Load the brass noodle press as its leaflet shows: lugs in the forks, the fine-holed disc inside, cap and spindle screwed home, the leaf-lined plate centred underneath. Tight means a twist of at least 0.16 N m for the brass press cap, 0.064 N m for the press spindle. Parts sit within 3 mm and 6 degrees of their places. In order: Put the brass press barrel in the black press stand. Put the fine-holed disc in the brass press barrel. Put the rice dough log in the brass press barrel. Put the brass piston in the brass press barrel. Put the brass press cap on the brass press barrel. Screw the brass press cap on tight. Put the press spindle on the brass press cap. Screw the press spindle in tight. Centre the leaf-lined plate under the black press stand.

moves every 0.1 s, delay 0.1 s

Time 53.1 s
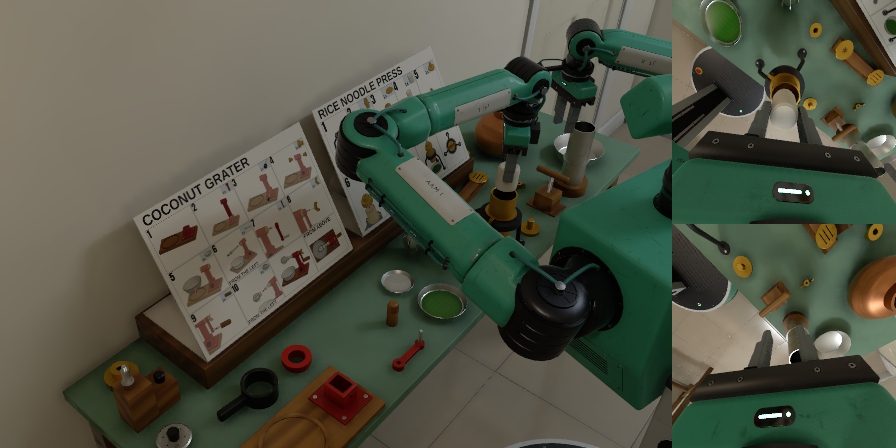C539 R635726613500600500466500594035e724687592 L592721558499600500519500598039e516670506

L499516499
L499519499
L500519499
L500517498
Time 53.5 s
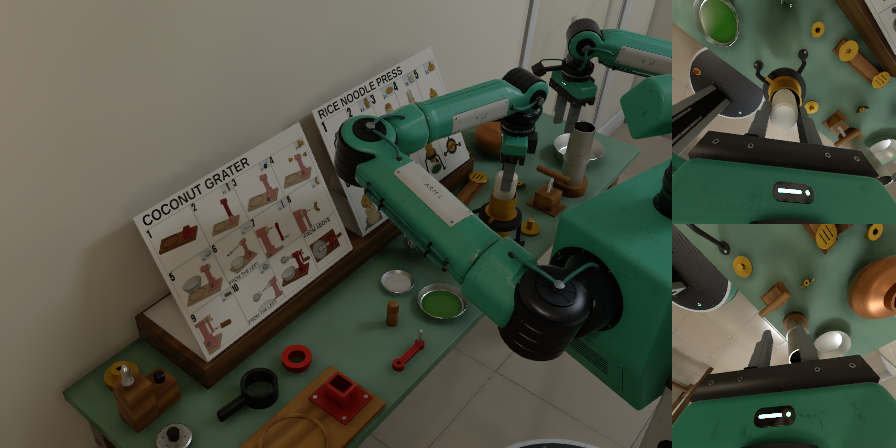C539 R635726613500600500466500594035e724687592 L591728559499600500519501598039e515674507

L500511498
hold
hold
hold
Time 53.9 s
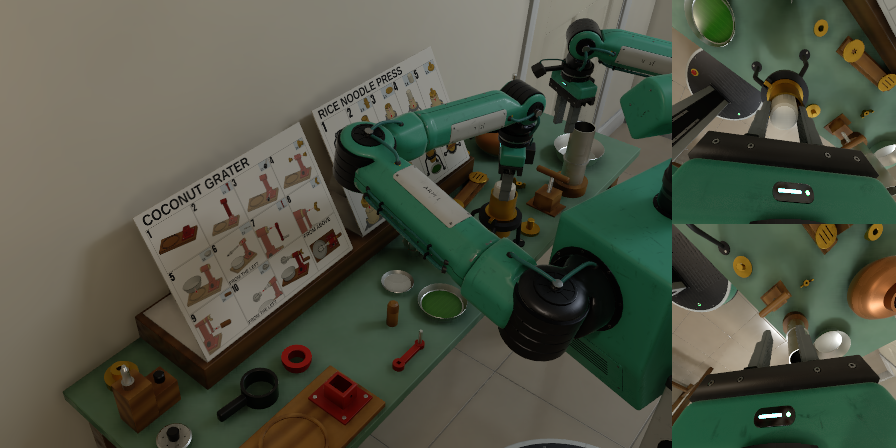C539 R635726613500600500466500594035e724687592 L591733558499600500518500598039e515676507

L500499499500500500518
hold
hold
hold
hold
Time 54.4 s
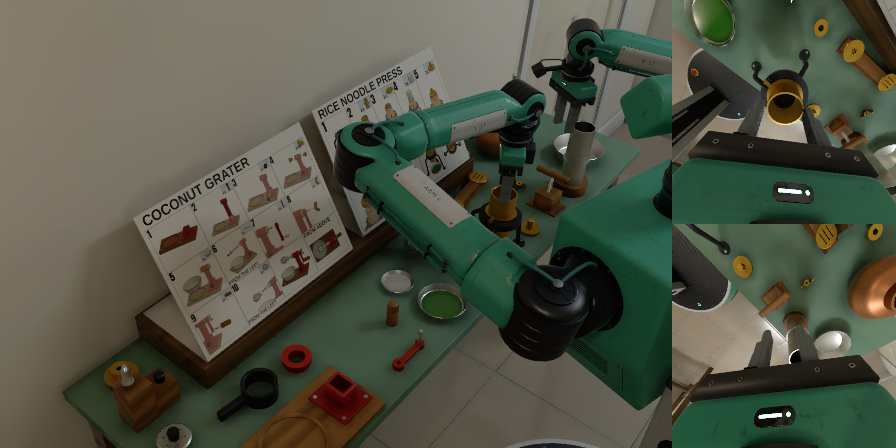C539 R635726613500600500466500594035e724687592 L591733559499600500518501598057e515676507

hold
R496508492 L500493498
R491518484 L498488497
R488526477 L489486493
R486530474 L478487487
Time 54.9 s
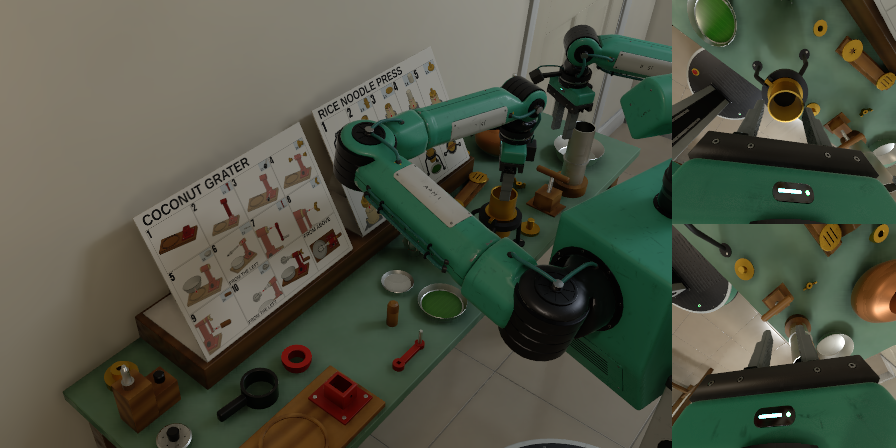C539 R632732609500600500466500594035e723689593 L591729558499600500519501598057e514674505

R484533472 L467491480
R483534470 L458495474
R484533470 L454498472500500499500
R484533470e484510506 L453499472500500499497e466503456
